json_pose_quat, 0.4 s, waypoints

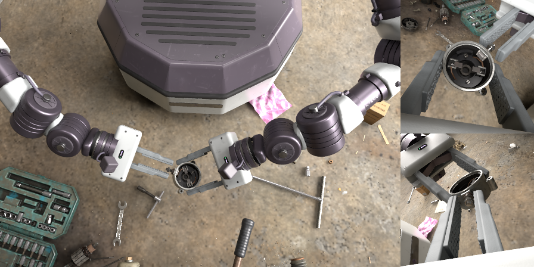R 463 -42 208, 23 94 -26, 91 -30 -28, 19. L 474 -13 193, 27 -84 -47, -91 -38 15, 59. Camera 609 26 943, -30 -1 -95, -5 100 0
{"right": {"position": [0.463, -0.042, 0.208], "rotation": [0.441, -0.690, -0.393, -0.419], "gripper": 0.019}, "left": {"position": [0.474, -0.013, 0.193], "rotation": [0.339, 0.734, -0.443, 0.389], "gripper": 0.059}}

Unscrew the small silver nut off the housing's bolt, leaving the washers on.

{"right": {"position": [0.463, -0.043, 0.208], "rotation": [0.578, -0.789, -0.066, -0.197]}, "left": {"rotation": [0.339, 0.733, -0.443, 0.389], "gripper": 0.049}}
